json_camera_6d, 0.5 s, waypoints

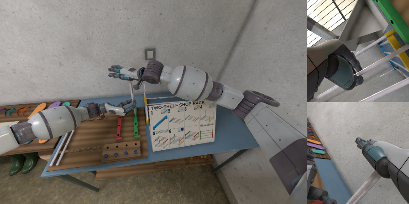R -176 -106 655, -37 44 82, -70 -71 6, 35, tips 73 128 92, 37 177 119, 6 190 126. L -147 2 733, 65 -52 55, -76 -45 47, 9, tips 22 -44 153, 30 -74 154, 6 -74 154. Base. Head -7 44. Camera 690, 0 -73 -69
{"right": {"position": [-0.176, -0.106, 0.655], "rotation": [-0.604, 0.553, -0.574, -0.704, -0.708, 0.059], "gripper": 0.035, "thumb": [0.073, 0.128, 0.092], "index": [0.037, 0.177, 0.119], "middle": [0.006, 0.190, 0.126]}, "left": {"position": [-0.147, 0.002, 0.733], "rotation": [0.003, 0.727, 0.687, -0.759, -0.445, 0.475], "gripper": 0.009, "thumb": [0.022, -0.044, 0.153], "index": [0.030, -0.074, 0.154], "middle": [0.006, -0.074, 0.154]}, "base": [0.000, 0.000, 0.000], "head": [-0.121, 0.759]}

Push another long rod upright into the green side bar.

{"right": {"position": [-0.176, -0.091, 0.670], "rotation": [-0.605, 0.550, -0.575, -0.703, -0.708, 0.062], "gripper": 0.035, "thumb": [0.072, 0.129, 0.092], "index": [0.038, 0.177, 0.120], "middle": [0.006, 0.190, 0.125]}, "left": {"position": [-0.147, 0.002, 0.734], "rotation": [0.004, 0.728, 0.686, -0.759, -0.444, 0.476], "gripper": 0.018, "thumb": [0.022, -0.039, 0.153], "index": [0.030, -0.079, 0.154], "middle": [0.006, -0.079, 0.154]}, "base": [0.000, 0.000, 0.000], "head": [-0.120, 0.759]}
